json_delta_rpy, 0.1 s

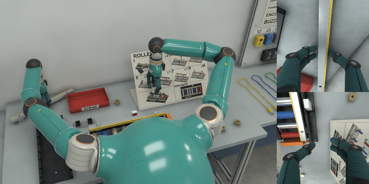R 439 -156 172, 1 0 -100, 100 0 1, 39, tips 0 -29 145, 12 28 146, -12 27 146. L 667 375 28, 0 1 -100, 90 44 1, 31, tips 0 24 146, 12 -24 147, -12 -24 147. Base. Camera -565 254 1003, 75 -24 -62, -31 -95 0

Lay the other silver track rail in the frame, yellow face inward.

{"left": {"grip": 0.06, "thumb": {"thumb_x": 0.0, "thumb_y": 0.4, "thumb_z": -1.9}, "index": {"index_x": 0.0, "index_y": -1.8, "index_z": -0.9}, "middle": {"middle_x": 0.0, "middle_y": -1.8, "middle_z": -0.9}}}
